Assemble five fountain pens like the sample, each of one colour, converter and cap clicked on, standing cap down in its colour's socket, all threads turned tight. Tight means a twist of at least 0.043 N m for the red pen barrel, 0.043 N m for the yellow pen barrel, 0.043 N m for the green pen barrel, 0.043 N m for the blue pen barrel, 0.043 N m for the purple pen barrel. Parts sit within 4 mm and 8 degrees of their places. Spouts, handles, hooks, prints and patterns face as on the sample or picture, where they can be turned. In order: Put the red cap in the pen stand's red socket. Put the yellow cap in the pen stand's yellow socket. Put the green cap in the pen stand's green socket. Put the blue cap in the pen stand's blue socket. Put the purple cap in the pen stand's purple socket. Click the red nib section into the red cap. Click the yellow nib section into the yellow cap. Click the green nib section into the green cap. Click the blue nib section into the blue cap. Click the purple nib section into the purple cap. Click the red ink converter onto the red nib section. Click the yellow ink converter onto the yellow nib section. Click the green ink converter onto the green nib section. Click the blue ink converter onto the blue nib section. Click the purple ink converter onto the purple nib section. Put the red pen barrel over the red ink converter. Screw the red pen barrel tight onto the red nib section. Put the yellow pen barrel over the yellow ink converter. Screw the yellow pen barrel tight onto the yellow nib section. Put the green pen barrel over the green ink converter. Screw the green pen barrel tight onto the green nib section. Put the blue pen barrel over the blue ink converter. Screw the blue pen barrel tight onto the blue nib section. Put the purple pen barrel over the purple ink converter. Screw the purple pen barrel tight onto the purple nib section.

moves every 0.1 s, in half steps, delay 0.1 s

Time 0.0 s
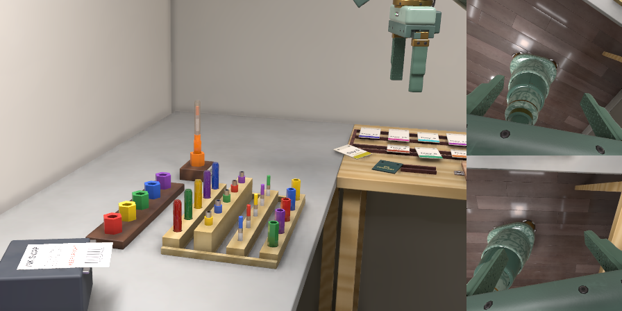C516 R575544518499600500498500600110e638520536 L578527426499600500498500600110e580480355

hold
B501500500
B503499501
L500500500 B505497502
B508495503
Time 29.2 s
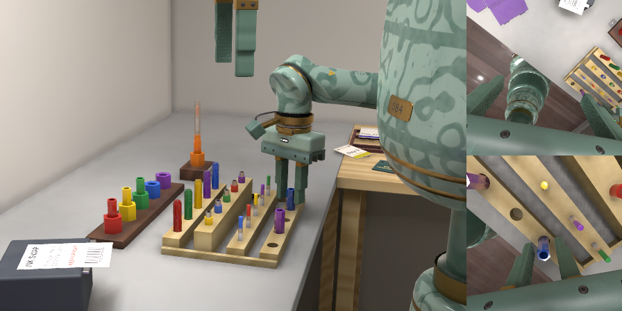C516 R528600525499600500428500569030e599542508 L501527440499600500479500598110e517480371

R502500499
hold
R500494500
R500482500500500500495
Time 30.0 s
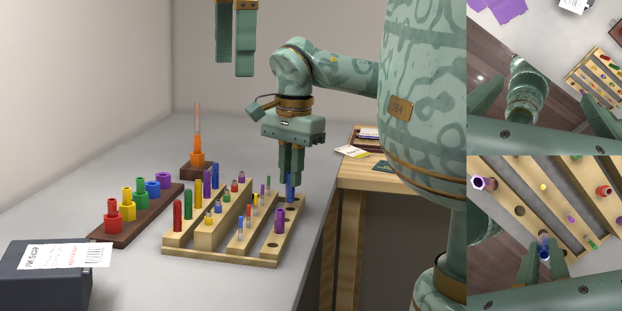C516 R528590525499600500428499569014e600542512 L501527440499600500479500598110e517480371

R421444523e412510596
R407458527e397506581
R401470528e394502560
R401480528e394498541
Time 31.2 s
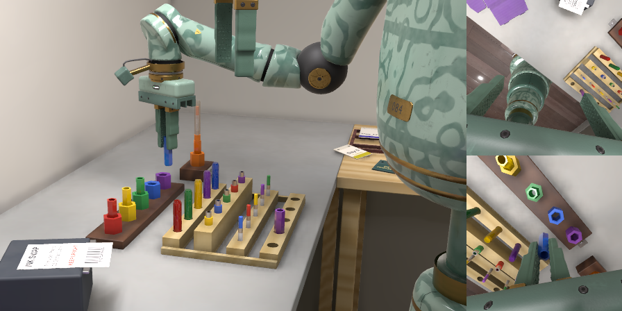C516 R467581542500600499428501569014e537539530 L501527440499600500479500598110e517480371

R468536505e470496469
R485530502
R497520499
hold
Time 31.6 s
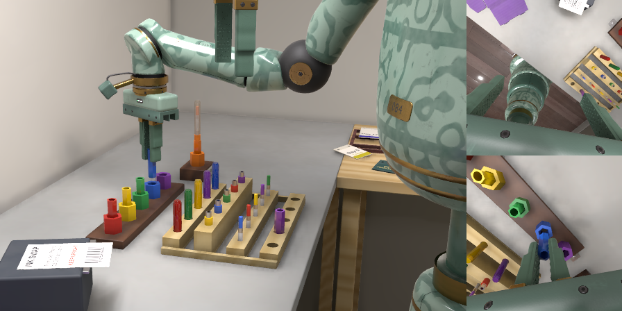C516 R462587543500600500428500569014e533538526 L501527440499600500479500598110e517480371

hold
hold
R502504499
R500510500e498502485
R500514500e494502478
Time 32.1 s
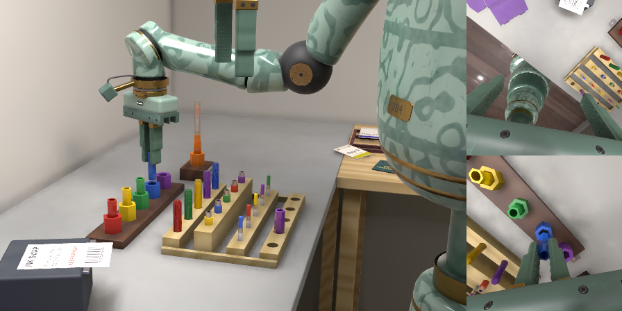C516 R463588543499600500428500569014e533539524 L501527440499600500479500598110e517480371

R501514497e495502480
R502516499
R502520499
R500522500
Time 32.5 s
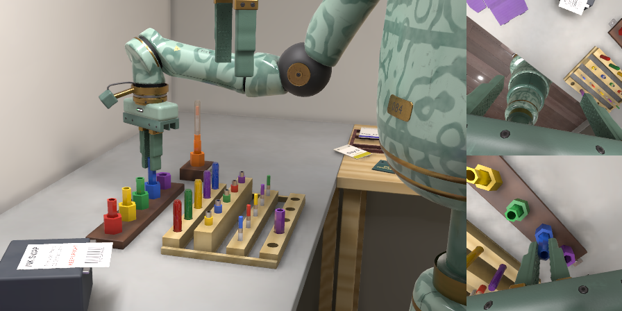C516 R463592543499600500428500569014e532539520 L501527440499600500479500598110e517480371

R500520500
R500516500
R502512499
R502506499
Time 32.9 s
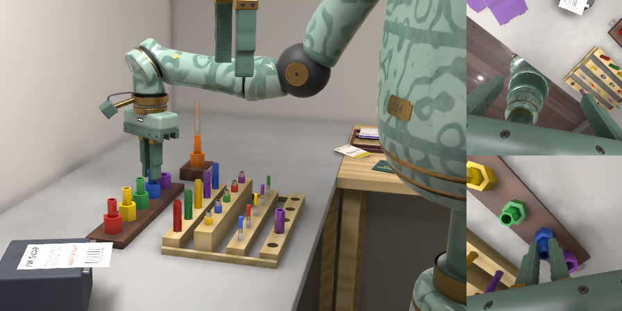C516 R462596543499600500428500569014e531539519 L501527440499600500479500598110e517480371

hold
hold
hold
R500502500500500500516
hold
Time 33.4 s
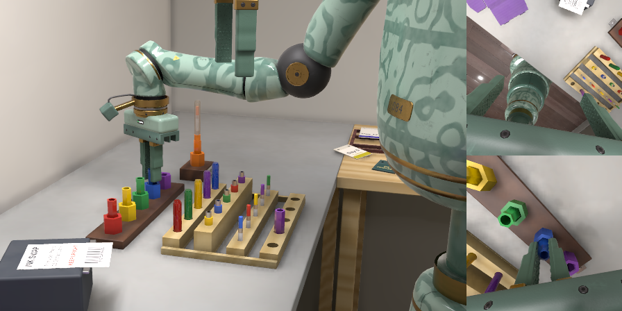C516 R462596543499600500428499569014e532539519 L501527440499600500479500598110e517480371

hold
hold
R501492502
R501480502
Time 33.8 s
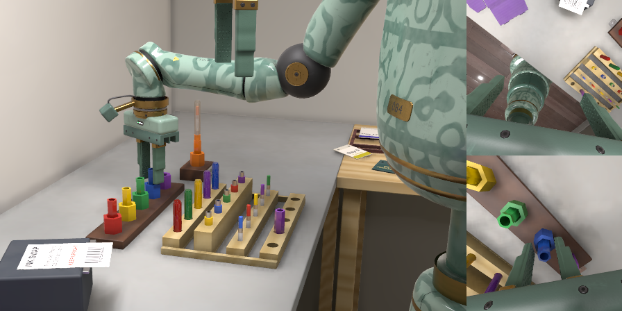C516 R462597543499600500428499569030e532539519 L501527440500600500479500598110e517480371

R503466498
R508448493
R527450479
R555466459e561524508
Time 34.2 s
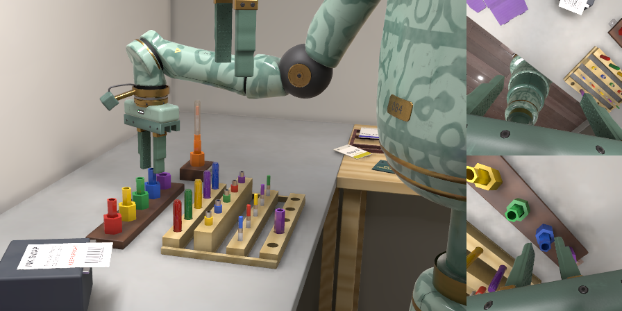C516 R464588542499600500428499569030e535541521 L501527440500600500479500598110e517480371

R575484442e580530502
R583494435e584528493
R583500435e581524485
R583502435e579518481
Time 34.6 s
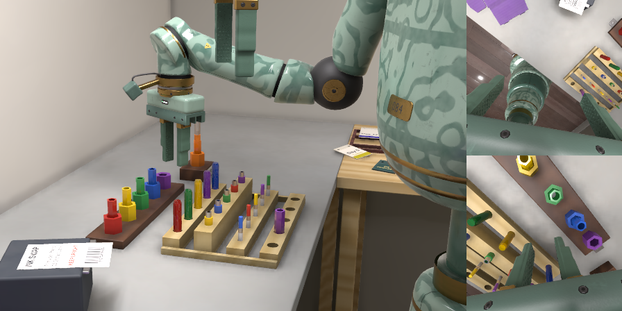C516 R479585530498600501428498569030e552546520 L501527440500600500479500598110e517480371

R583504435e580514478
R583504435e582510473
R583506435e582504466
R583508435e582500459
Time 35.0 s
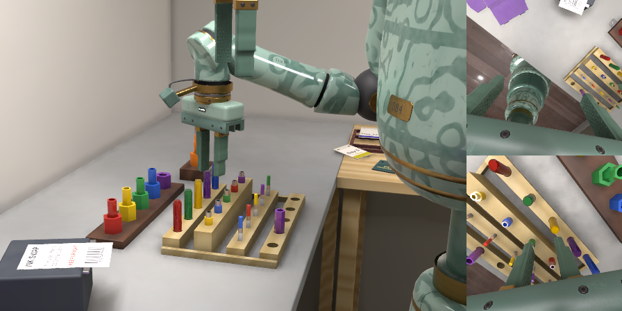C516 R497585517498600500428499569030e570549514 L501527440500600500479500598110e517480371

R583512435e583494451
R581512436e584488465
R573518443e576484488
R562526452e565484504
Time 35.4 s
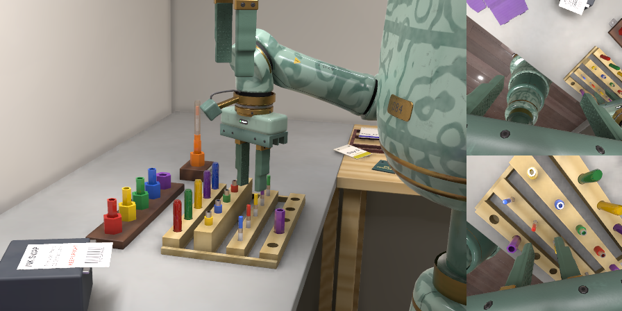C516 R514588503499600500428499569030e588546507 L501527440500600500479500598110e517480371

R543536466e545486509
R521544485e523492503
R507542496e508498498
R500530500e501500502
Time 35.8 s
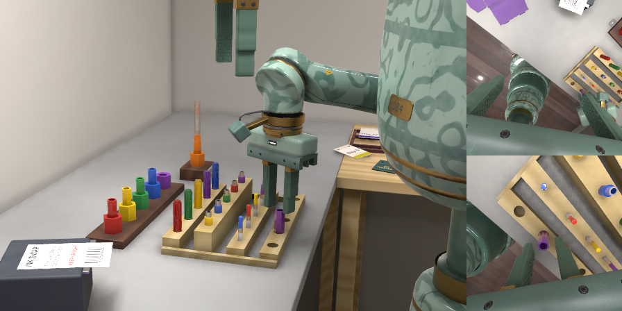C516 R522596498499600500428499569030e594545507 L501527440499600500479500598110e517480371

R500516500e500500504
R500506500e499500503
Re501500502
hold
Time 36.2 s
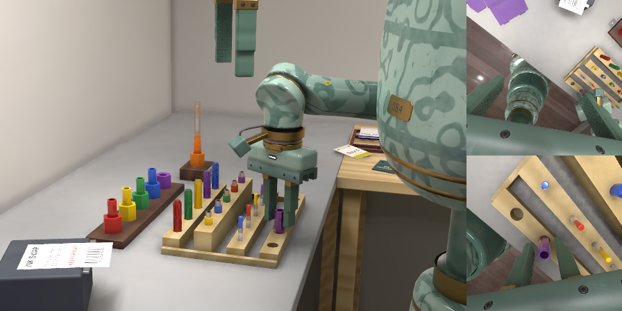C516 R521599498499600500428499569030e594544508 L501527440499600500479500598110e517480371

hold
R500500500500500500480
hold
hold
hold
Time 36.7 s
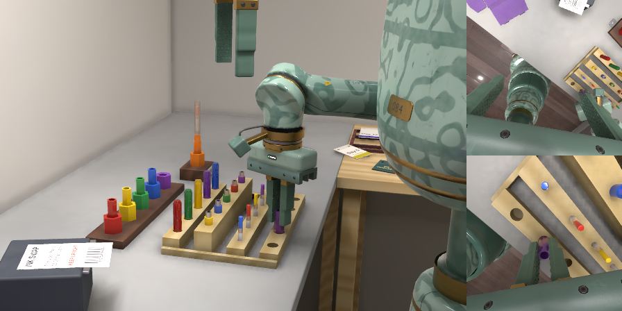C516 R521599498499600500428499569014e594545508 L501527440499600500479500598110e517480371

R501492502500500500495
R501482502
R500462500
R498440501e488502535
R484432516e468506556
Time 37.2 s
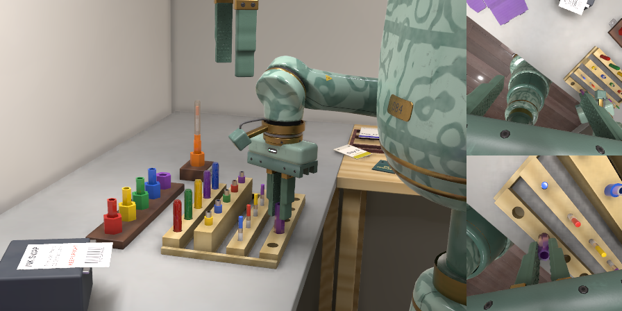C516 R521595498499600500428499569014e594545510 L501527440499600500479500598110e517480371

R461440544e441508574
R442454567e426506576
R432466574e426500567
R432476577e428496556
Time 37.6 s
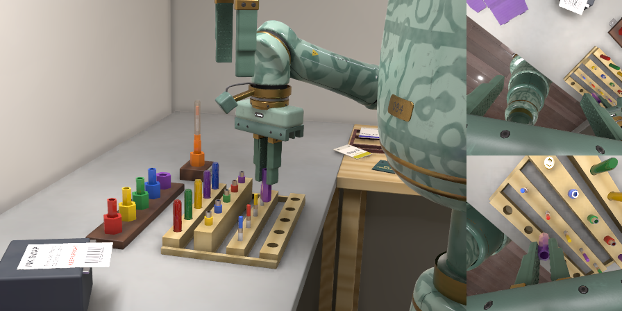C516 R514583506499600500428499569014e583546523 L501527440499600500479500598110e517480371

R430482578e434492546
R430486578e436490537
R428490579e438488529
R430494578e437488523
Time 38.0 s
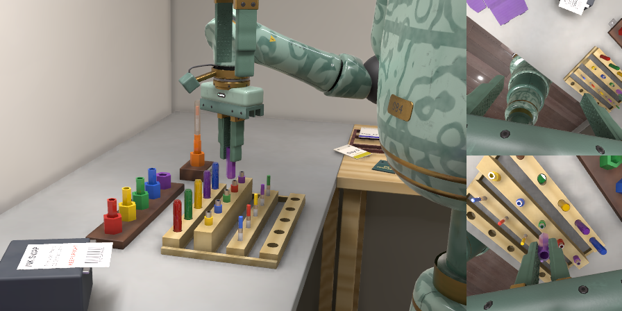C516 R497578524500600500428500569014e564543535 L501527440499600500479500598110e517480371

R430496578e437488519
R431500580
R429506581e430488492
R432512574e427492474
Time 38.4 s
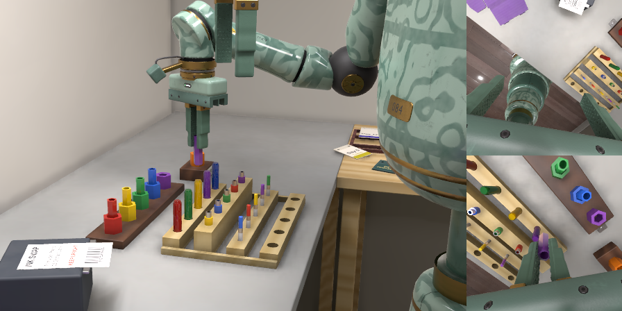C516 R481578541500600499428500569014e550541537 L501527440499600500479500598110e517480371

R439518566e427490466
R449526555e435490464
R463530543e447490469
R477532525
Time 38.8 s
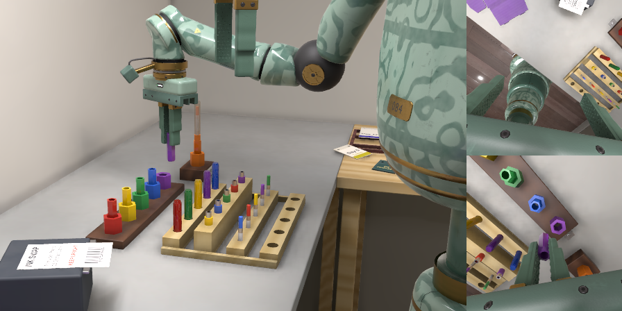C516 R470582554500600499428500569014e538538532 L501527440499600500479500598110e517480371

R489526513
R497518502
hold
hold
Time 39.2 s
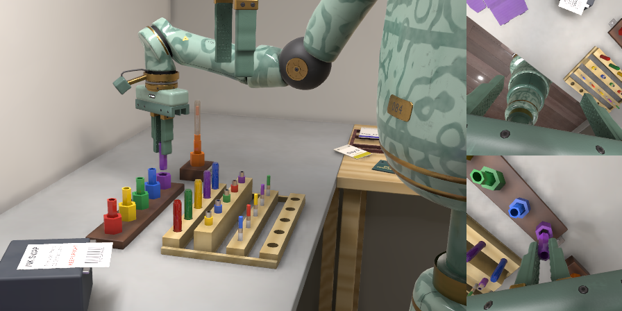C516 R466587557499600500428500569014e533538528 L501527440499600500479500598110e517480371

hold
R501504502
R501510502
R501512502
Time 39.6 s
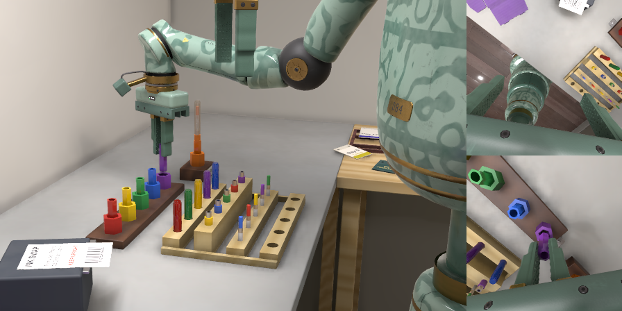C516 R466588557499600500428499569014e533538528 L501527440499600500479500598110e517480371

R502514499
R502518499
R502520499
R500520500
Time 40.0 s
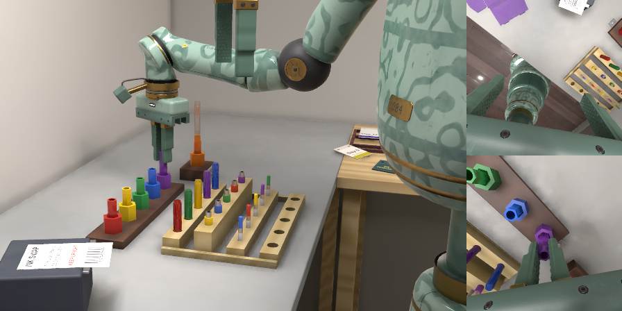C516 R466592557499600500428499569014e533538527 L501527440499600500479500598110e517480371

R500520500
R502518499
R502512499
R500506500
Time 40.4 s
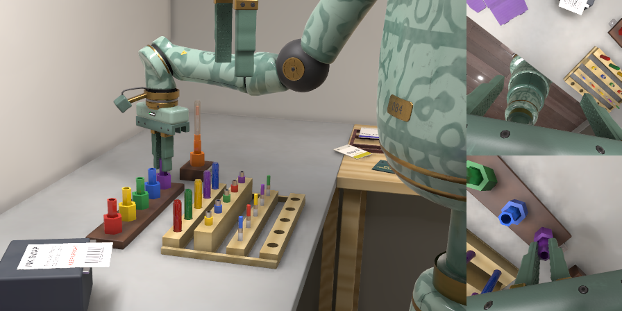C516 R466596557499600500428499569014e532538525 L501527440499600500479500598110e517480371

hold
hold
hold
R502500499500500500511
hold
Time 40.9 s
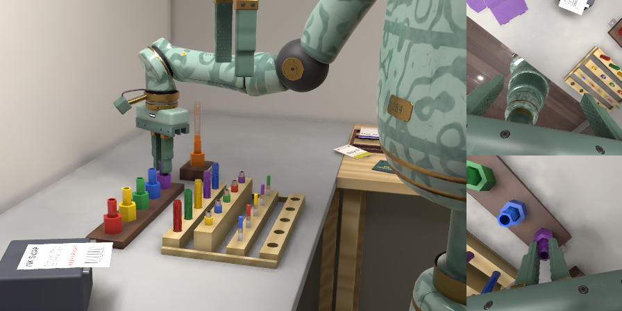C516 R466596557499600500428499569025e532538525 L501527440499600500479500598110e517480371

hold
hold
R500492500
R500482500
R502466499
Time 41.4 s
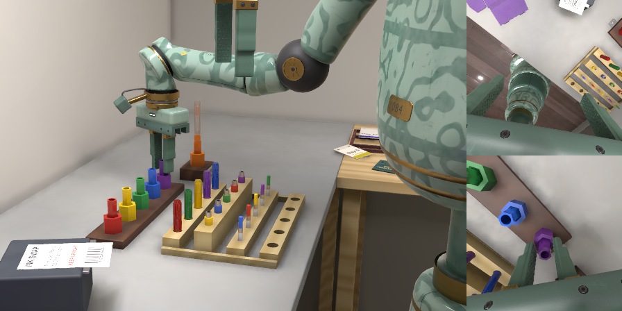C516 R466595557499600500428499569025e532538525 L501527440500600500479500598110e517480371

R507448496500498500500
R525446483499496498500
R555460463499494498500
R575478447500494500500
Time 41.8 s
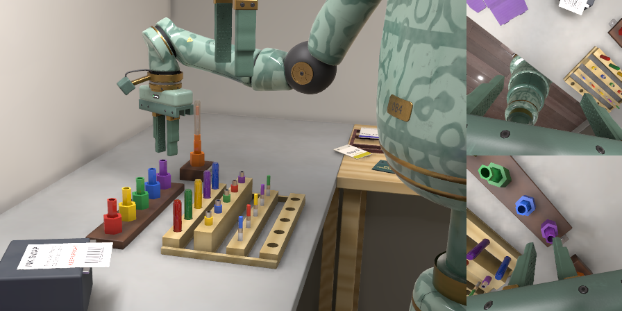C516 R470586555499600500427499568025e535539527 L501527440500600500479500598110e517480371

R585492439500492500500
R584502437497492499500
R585508439497492499500e589518482
R579516442499494498500e586514477
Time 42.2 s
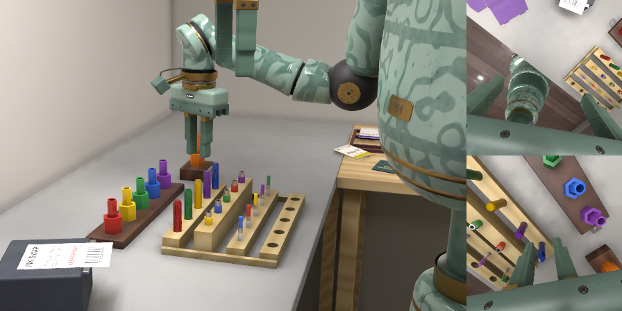C516 R489584541498600500423499563025e559547524 L501527440500600500479500598110e517480371

R572522449499494498500
R557530459499494498500
R538536473
R520534486499498498500
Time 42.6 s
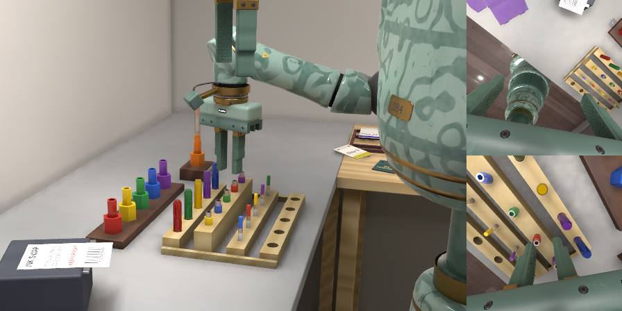C516 R501589533499600500420499560025e570548518 L501527440500600500479500598110e517480371

R509528495
R502516499500498500500
hold
R500500500
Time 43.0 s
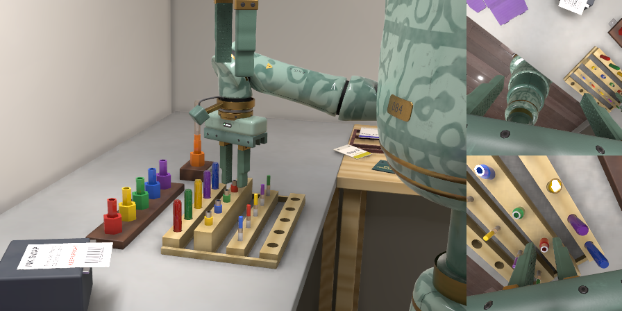C516 R502595532499600500420500559025e572549512 L501527440499600500479500598110e517480371

R500500500
hold
R500500500500500500481
hold
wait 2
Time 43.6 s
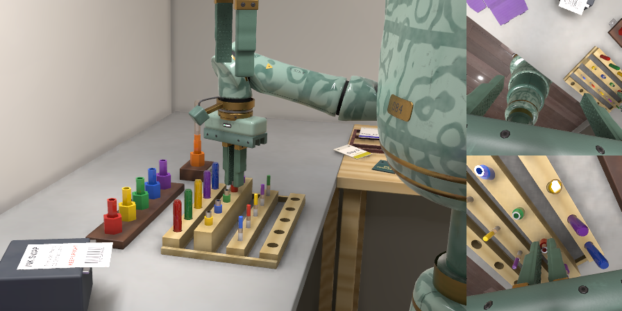C516 R502595531499600500420500559008e572549512 L501527440499600500479500598110e517480371

R501494502
R501482502500500500497
R500464500500500500504
R500444500e502494547
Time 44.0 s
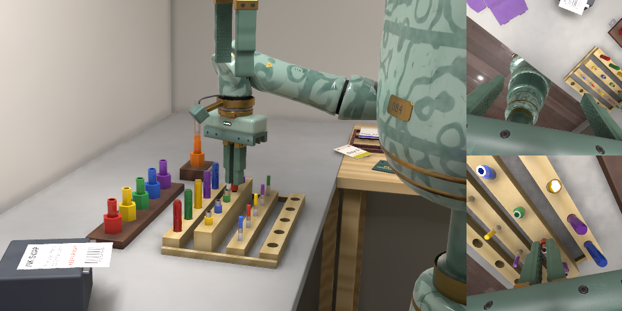C516 R502593532499600500420500559008e572549513 L501527440500600500479500598110e517480371

R499426498e499488573
R494412497e487478596
R475422485e462476590
R444450463e429482553
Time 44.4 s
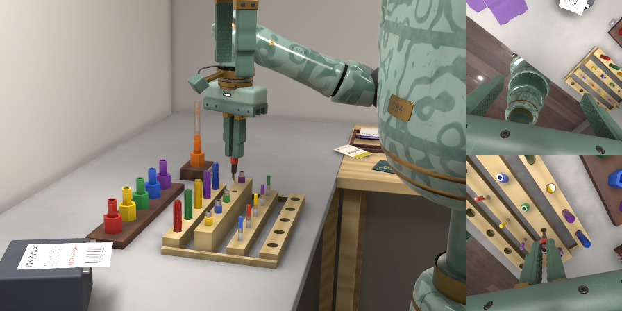C516 R502578531499600500420499559008e571546527 L501527440499600500479500598110e517480371

R421476449e410492513
R412488445e408496485
R412496445e412496464
R412498445e414494448
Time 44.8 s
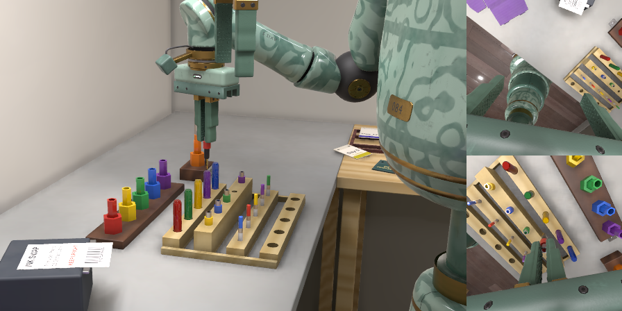C516 R485571520500600500419500559008e549543531 L501527440499600500479500598110e517480371

R412500445e420492435
R411504443e423490424
R415506446e430486420
R422508451e438480423
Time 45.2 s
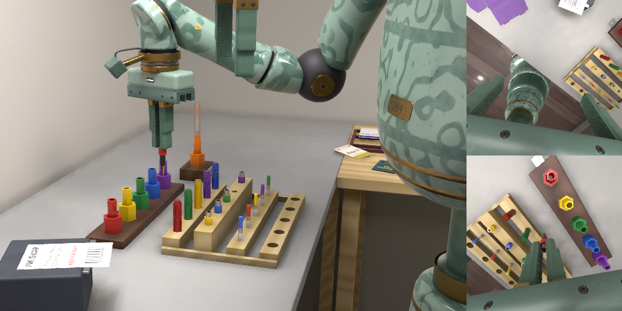C516 R467572509500600500420501559008e533540516 L501527440499600500479500598110e517480371

R436510459e451478432
R449510465e463480445
R462510476e474484460
R476512484e485488474
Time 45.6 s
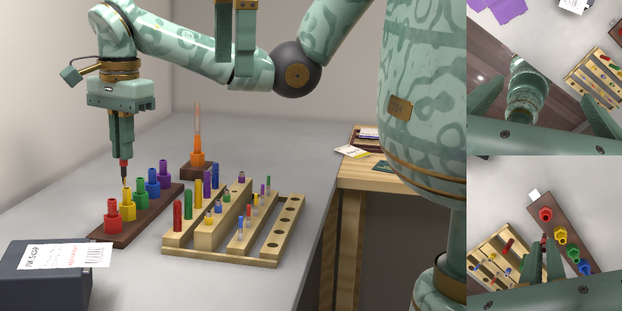C516 R454574501500600500420500559008e524536505 L501527440499600500479500598110e517480371

R488510491
R495504496
hold
hold
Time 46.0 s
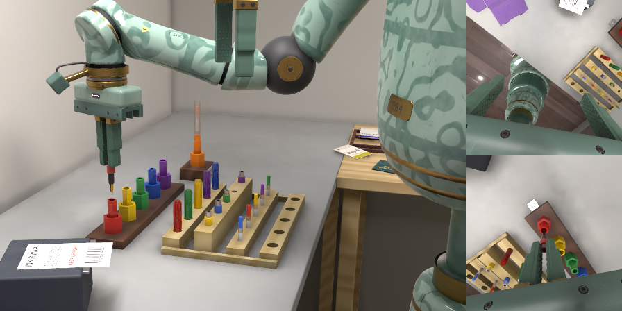C516 R451576499500600500420500559008e523535503 L501527440499600500479500598110e517480371

hold
R502506499
R502514499
R502520499
R500524500
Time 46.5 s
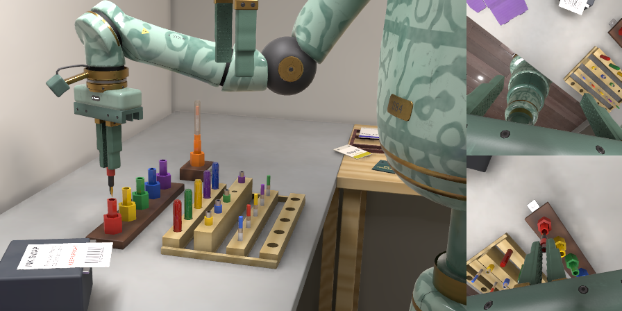C516 R452578499500600499420500559008e524535501 L501527440499600500479500598110e517480371

R500526500
R500528500
R500526500
R500524500
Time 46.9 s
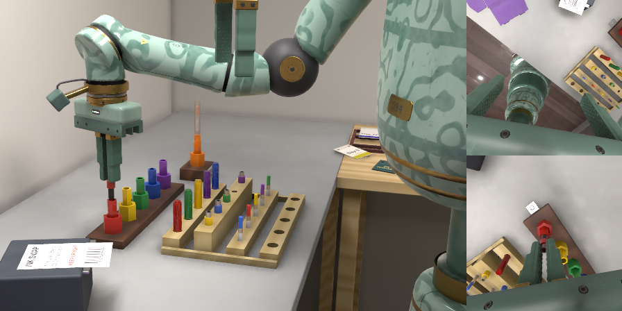C516 R451584499500600499420500559008e524535499 L501527440499600500479500598110e517480371

R503520501
R503518501
R502518499
R503522501
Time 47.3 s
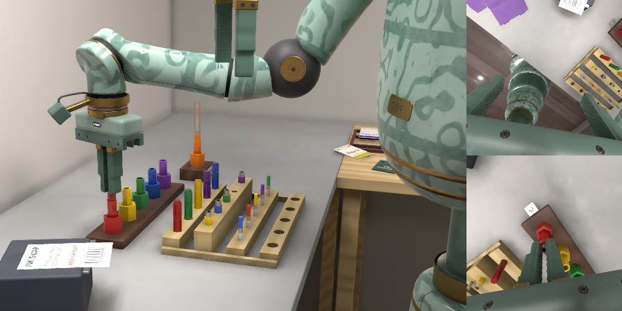C516 R451587499499600500420500559008e524535498 L501527440499600500479500598110e517480371

R504528500500500500500
R505534501
hold
hold
